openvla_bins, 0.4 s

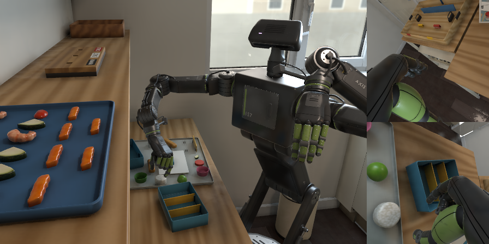R -95 189 1201, -25 94 23, 81 33 -49, 34, tips 15 13 124, 15 81 126, 6 44 74, -10 40 66, -21 39 59. L 296 61 780, 1 92 40, 42 -36 83, 96, tips 15 12 123, 21 -106 124, 4 -106 125, -13 -107 122, -28 -104 102. Base. Camera 740, 0 -92 -40

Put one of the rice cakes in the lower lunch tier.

117 121 144 119 92 125 92 128 128 128 128 128 128 128 128 128 128 128 128 128 128 128 128 128 128 128 128 128 255 128 128 128 128 128 128 128 128 128 128 128 128 128 128 128 128 128 128
